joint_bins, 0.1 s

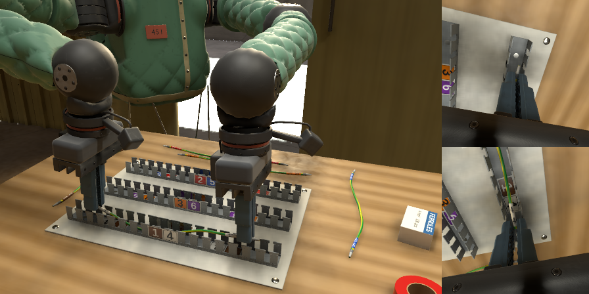R joints 110 57 -118 98 -82 81 -2, 790 -423 843, -5 -5 -100, 64 -77 0, 7. L joints 89 -11 -89 39 85 -83 -91, 983 -261 844, 11 -3 -99, 63 -77 10, 3. Torso joints 523. Camera 1369 -533 1177, -79 47 -40, 51 86 1

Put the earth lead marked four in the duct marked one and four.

128 128 128 128 128 128 128 93 128 128 128 128 128 128 128 93 128
